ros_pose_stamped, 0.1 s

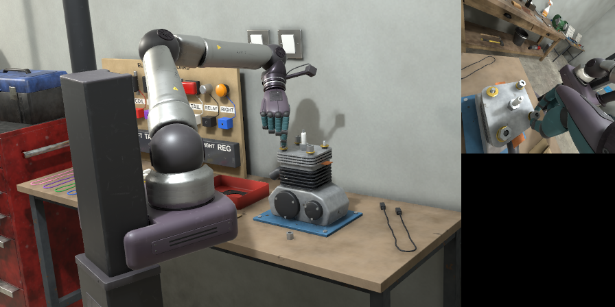R 468 185 1022, 0 0 -100, -58 -82 0, 6, tips 15 32 124, 15 61 126, 7 45 62, -10 43 56, -22 42 51. Base. Camera -523 -1169 1451, 50 82 -26, 84 -54 -7
pose: {position: {x: 0.4678, y: 0.1850, z: 1.0220}, orientation: {x: 0.953, y: -0.302, z: -0.001, w: 0.001}}
gripper: {position: 0.0059}
thumb: {thumb_x: 0.0149, thumb_y: 0.0324, thumb_z: 0.1242}
index: {index_x: 0.0154, index_y: 0.0612, index_z: 0.1256}
middle: {middle_x: 0.0069, middle_y: 0.0454, middle_z: 0.0624}
ring: {ring_x: -0.0100, ring_y: 0.0433, ring_z: 0.0561}
little: {little_x: -0.0217, little_y: 0.0421, little_z: 0.0511}
base: {forward: 0.0000, left: 0.0000, turn_left: 0.000}

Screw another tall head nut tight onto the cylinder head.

pose: {position: {x: 0.4683, y: 0.1853, z: 1.0222}, orientation: {x: 0.967, y: -0.256, z: -0.001, w: 0.002}}
gripper: {position: 0.0115}
thumb: {thumb_x: 0.0149, thumb_y: 0.0274, thumb_z: 0.1242}
index: {index_x: 0.0144, index_y: 0.0652, index_z: 0.1256}
middle: {middle_x: 0.0068, middle_y: 0.0447, middle_z: 0.0633}
ring: {ring_x: -0.0102, ring_y: 0.0431, ring_z: 0.0559}
little: {little_x: -0.0220, little_y: 0.0419, little_z: 0.0515}
base: {forward: -0.0001, left: 0.0001, turn_left: 0.000}
